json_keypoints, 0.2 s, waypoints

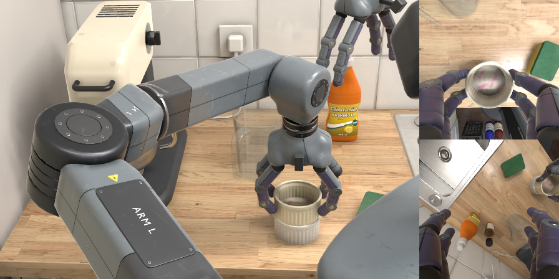R 553 -493 257, 0 0 -100, 0 100 0, 151, tips 22 -87 176, 22 87 176, -22 87 176, -22 -87 176. L 477 -240 79, 12 -13 -98, -73 -68 0, 74, tips 23 46 176, 22 -47 176, -22 -46 176, -22 46 175. Camera -162 462 774, 68 -53 -51, -64 -77 -5
{"right": {"points": [552.9, -492.6, 377.3, 552.8, -578.2, 257.3, 552.9, -406.9, 257.3], "thumb": [22.1, -87.4, 176.0], "index": [22.1, 87.2, 176.1], "middle": [-22.1, 87.2, 176.1], "ring": [-22.1, -87.2, 176.1]}, "left": {"points": [462.5, -224.3, 196.9, 442.5, -271.7, 78.8, 511.0, -207.6, 78.8], "thumb": [22.7, 46.2, 175.7], "index": [22.1, -46.9, 175.7], "middle": [-22.1, -46.4, 175.5], "ring": [-22.1, 46.2, 175.5]}}

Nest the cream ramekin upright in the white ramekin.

{"right": {"points": [553.1, -492.6, 377.1, 553.0, -578.2, 257.1, 553.1, -406.9, 257.1]}, "left": {"points": [461.8, -224.3, 195.7, 440.1, -273.3, 77.6, 511.9, -206.2, 77.4], "thumb": [22.6, 48.6, 175.6], "index": [22.1, -49.9, 175.7], "middle": [-22.1, -49.8, 175.5], "ring": [-22.1, 48.6, 175.5]}}
